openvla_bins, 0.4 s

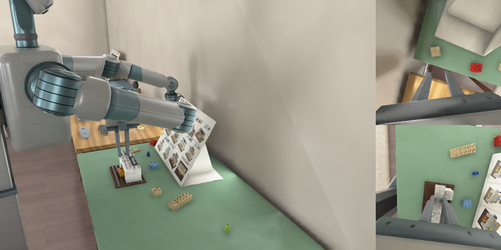R -284 124 1404, 0 94 34, 94 -12 33, 24. L -89 22 1787, 1 94 33, -64 26 -72, 43. Base. Camera 675, 0 -94 -34

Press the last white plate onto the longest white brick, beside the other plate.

126 135 131 128 128 128 1 128 128 128 128 128 128 86 128 128 128
